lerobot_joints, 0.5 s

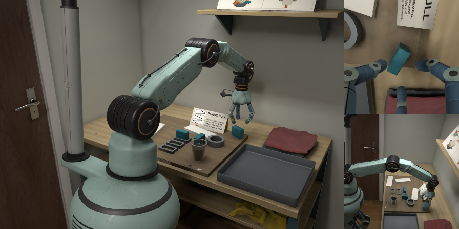R joints 5 56 54 1 63 20, 656 -53 908, 0 0 -100, 91 -42 0, 54, tips 0 -35 147, 30 18 147, -30 18 146. Torso joints 295. Base. Camera -642 -587 1489, 75 54 -37, 58 -82 -2
{"j1.pos": 4.5, "j2.pos": 56.4, "j3.pos": 53.5, "j4.pos": 0.6, "j5.pos": 63.4, "j6.pos": 20.0, "grip.pos": 38, "thumb_x.pos": 0.0, "thumb_y.pos": -34.9, "thumb_z.pos": 146.9, "index_x.pos": 30.2, "index_y.pos": 17.7, "index_z.pos": 146.7, "middle_x.pos": -30.0, "middle_y.pos": 17.6, "middle_z.pos": 146.4, "t1.pos": 295.0, "forward.pos": 0.0, "left.pos": 0.0, "turn_left.pos": 0.0}

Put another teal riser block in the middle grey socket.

{"j1.pos": 4.5, "j2.pos": 60.1, "j3.pos": 53.0, "j4.pos": 0.6, "j5.pos": 60.1, "j6.pos": 20.0, "grip.pos": 20, "thumb_x.pos": 0.0, "thumb_y.pos": -21.9, "thumb_z.pos": 146.9, "index_x.pos": 18.3, "index_y.pos": 11.1, "index_z.pos": 146.8, "middle_x.pos": -19.0, "middle_y.pos": 11.0, "middle_z.pos": 146.5, "t1.pos": 294.9, "forward.pos": -0.2, "left.pos": 0.0, "turn_left.pos": 0.0}
